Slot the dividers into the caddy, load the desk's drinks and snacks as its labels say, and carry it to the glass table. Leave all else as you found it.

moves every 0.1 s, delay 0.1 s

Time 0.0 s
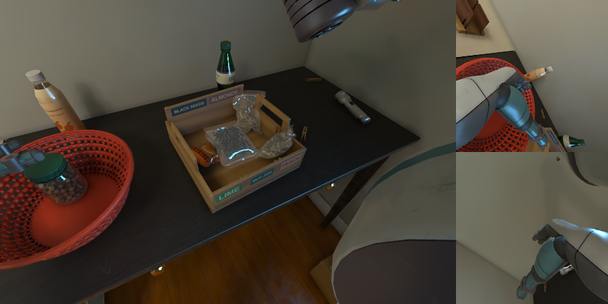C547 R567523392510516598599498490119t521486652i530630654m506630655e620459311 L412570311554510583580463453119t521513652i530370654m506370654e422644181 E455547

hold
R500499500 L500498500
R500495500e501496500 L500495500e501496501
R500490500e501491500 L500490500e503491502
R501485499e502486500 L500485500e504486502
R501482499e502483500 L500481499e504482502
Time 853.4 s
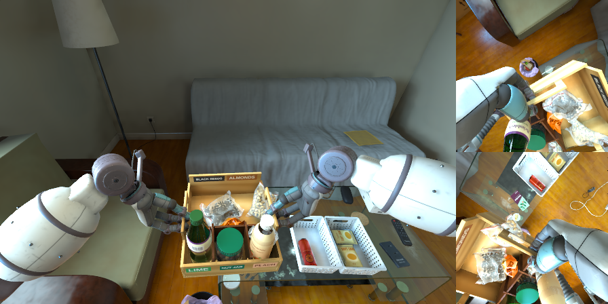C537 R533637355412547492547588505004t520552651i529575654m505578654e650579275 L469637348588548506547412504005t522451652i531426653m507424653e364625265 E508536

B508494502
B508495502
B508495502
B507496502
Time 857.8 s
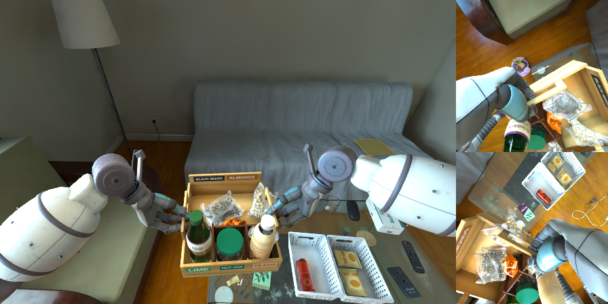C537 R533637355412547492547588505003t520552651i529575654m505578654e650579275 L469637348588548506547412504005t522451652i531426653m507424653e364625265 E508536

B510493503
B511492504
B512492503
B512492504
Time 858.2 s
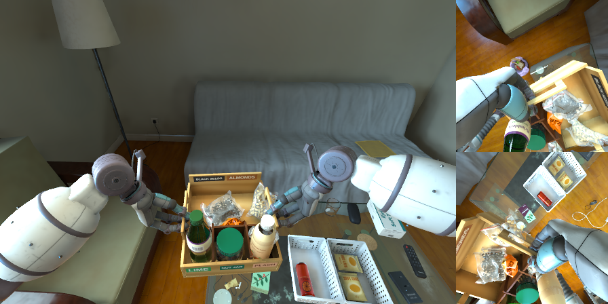C536 R533637355412547492547588505003t520552651i529575654m505578654e650579275 L469637348588548506547412504005t522451652i531426653m507424653e364625265 E508536

B512492504
B513492504
B514492504
B514491504
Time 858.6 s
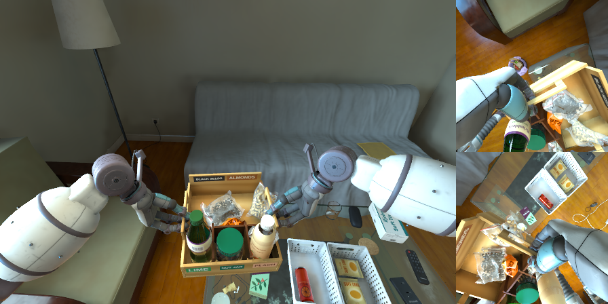C536 R533637355412547492547588505003t520552651i529575654m505578654e650579275 L469637348588548506547412504005t522451652i531426653m507424653e364625265 E508536

B514491504
B514490504
B514490504
B515490505
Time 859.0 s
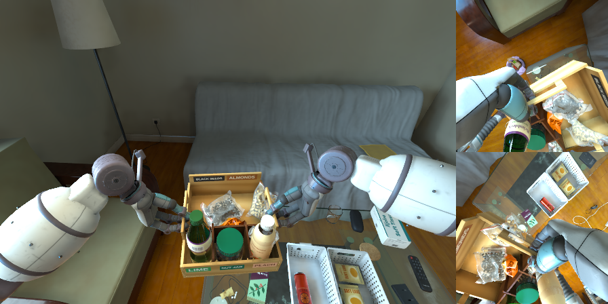C537 R533637355412547492547588505003t520552651i529575654m505578654e650579275 L469637348588548506548412504005t522451652i531426653m507424653e364625265 E508536

B515491505
B515490505
B515490504
B516490505
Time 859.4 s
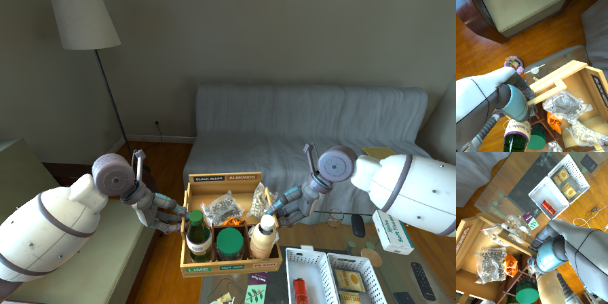C537 R533637355412547492547588505003t520552651i529575654m505578654e651579275 L469637348588548506547412504005t522451652i531426653m507424653e365625265 E508536

B516490505
B516489505
B516489504
B516490505
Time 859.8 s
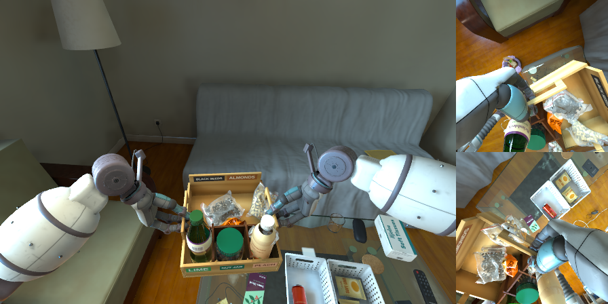C537 R533637355412547492547588505003t520552651i529575654m505578654e650579275 L469637348588548506547412504005t522451652i531426653m507424653e364625265 E508536

B515490505
B515490505
B515490504
B516490504
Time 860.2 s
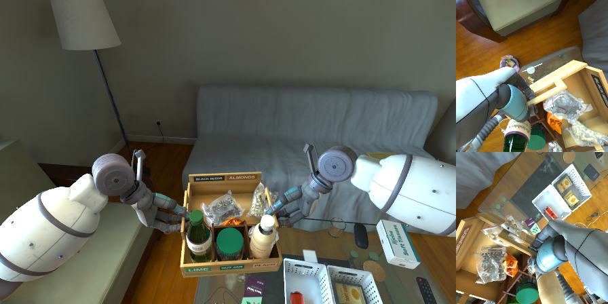C537 R533637355412547492547588505003t520552651i529575654m505578654e650579275 L469637348588548506547412504005t522451652i531426653m507424653e364625265 E508536

B516490505
B515490505
B514490505
B514491504
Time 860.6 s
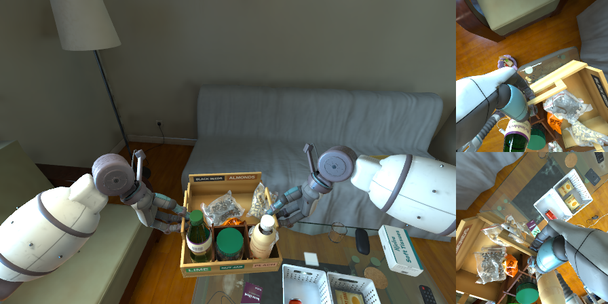C537 R533637355412547492547588505003t520552651i529575654m505578654e650579275 L469637348588548506548412504005t522451652i531426653m507424653e364625265 E508536

B514491504
Lt504475489m499514494 B514491504
B514491504
B514491504
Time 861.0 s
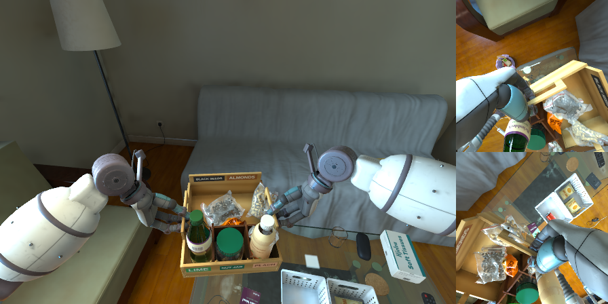C536 R533637355412547492547588505003t520552651i529575654m505578654e650579275 L469637348588548506547412504005t522451652i531426653m506424653e364625265 E508536

B513492504
B512492504
B511492504
B511492503
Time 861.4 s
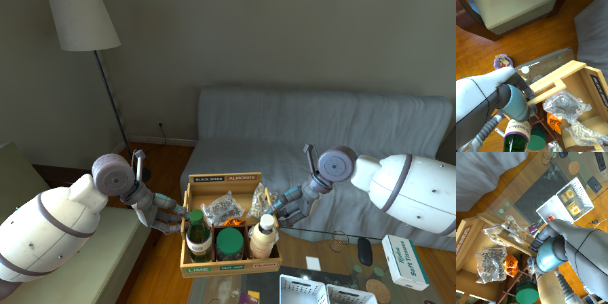C537 R533637355412547492547588505003t520552651i529575654m505578654e650579275 L469637348588548506547412504005t522451652i531426653m506424653e364625265 E508536

B511493503
B511494503
B510494503
B509494503
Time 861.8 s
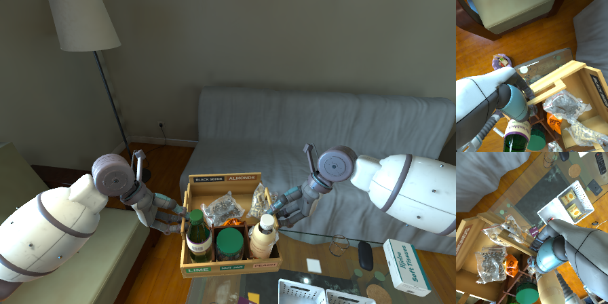C537 R533637355412547492547588505003t520552651i529575654m505578654e650579275 L469637348588548506548412504005t522451652i531426653m506424653e364625265 E508536

B508494503
B508495503
B507495502
B507496502
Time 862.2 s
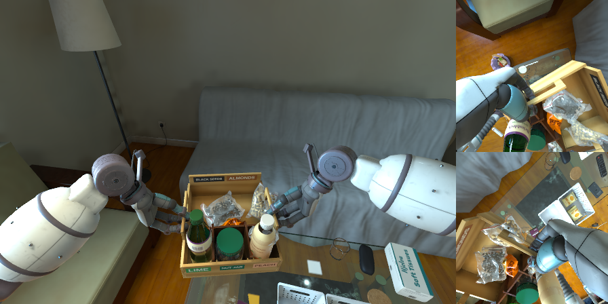C536 R533637355412547492547588505003t520552651i529575654m505578654e650579275 L469637348588548506548412504005t522451652i531426653m506424653e364625265 E508536

B506496502
B506496502
B505497501
B504497501
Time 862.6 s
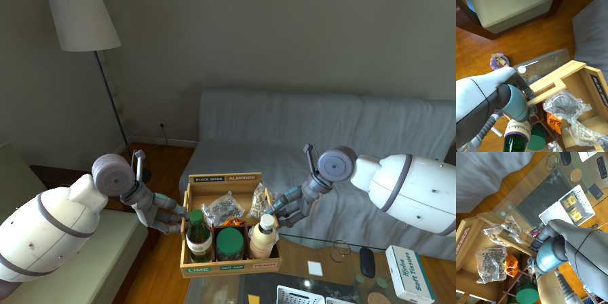C537 R533637355412547492547588505003t520552651i529575654m505578654e650579275 L469637348588548506547412504005t522451652i531426653m506424653e364625265 E508536

B503498501
hold
B502499500
hold
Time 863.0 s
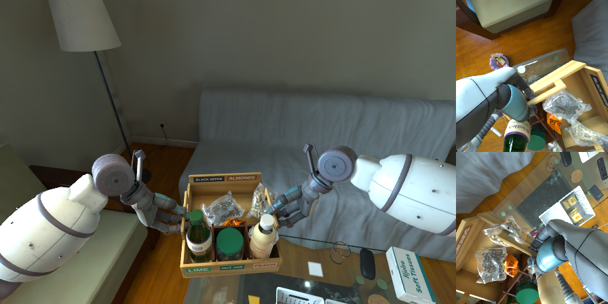C537 R533637355412547492547588505003t520552651i529575654m505578654e650579274 L469637348588548506548412504005t522451652i531426653m506424653e364625265 E508536

hold
hold
hold
hold
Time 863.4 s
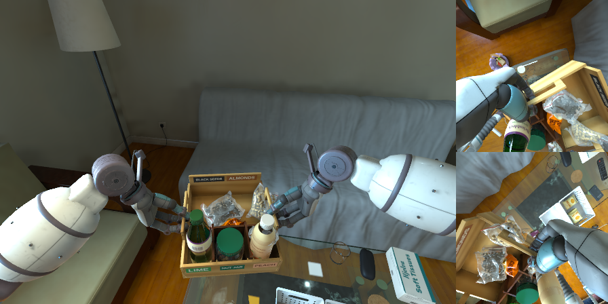C537 R533637355412547492547588505003t520552651i529575654m505578654e650579274 L469637348588548506548412504005t522451652i531426653m506424653e364625265 E508536

R500499498500500500500 L500499498500500500500
hold
Lt503476490m501512495 E500502
E500519
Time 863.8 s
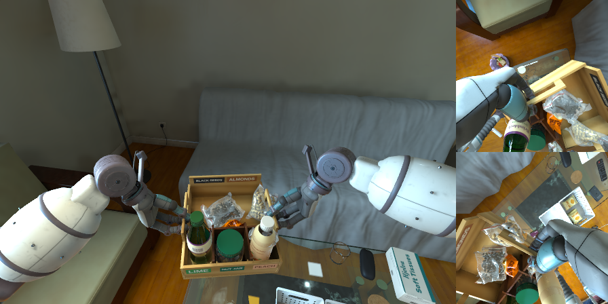C537 R533638355413548491548588505003t520553651i529576654m505578654e650579274 L469638348587548506548413504004t522450652i531426653m505424653e364626265 E508536

E500547
E500575
E500589
E500579
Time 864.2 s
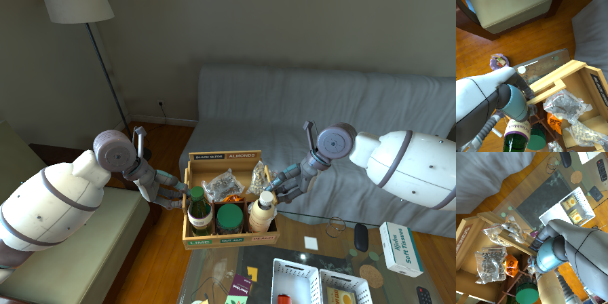C547 R533634356413548492548588505003t520553651i529575654m505579654e650575275 L469634350587548505548412503005t522450652i531426653m506424653e364622267 E508547

hold
hold
hold
hold
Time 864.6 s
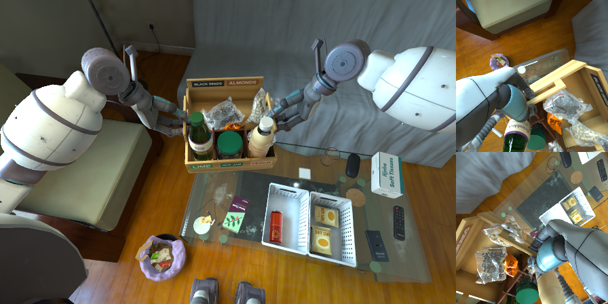C560 R533629359413548492548588505003t520553651i529575654m505579654e650571277 L470629352587548505548412503005t522450652i531426653m506424653e364617270 E508560

hold
hold
L499497499
hold
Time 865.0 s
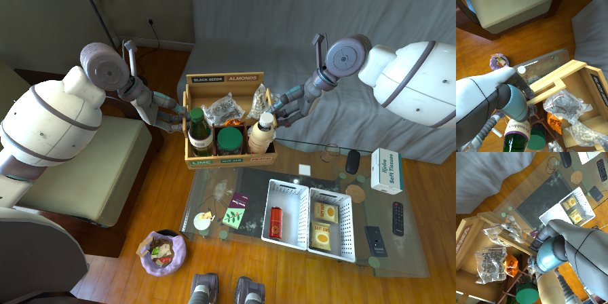C560 R533629359413548492548588505003t520553651i529575654m505579654e650571277 L470629352587548505548412503005t522450652i531426653m506424653e364617270 E508560

hold
hold
hold
hold
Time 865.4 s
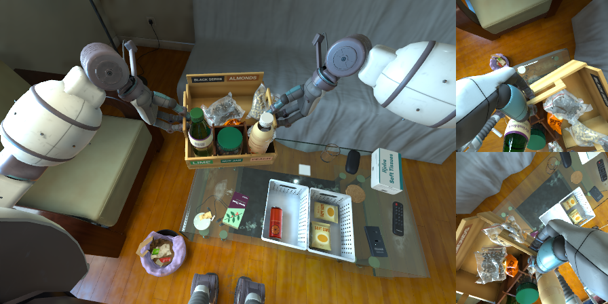C560 R533629359413548492548588505003t520553651i529575654m505579654e650571277 L470629352587548505548412503004t522450652i531426653m506423653e364617270 E508560

hold
hold
hold
hold
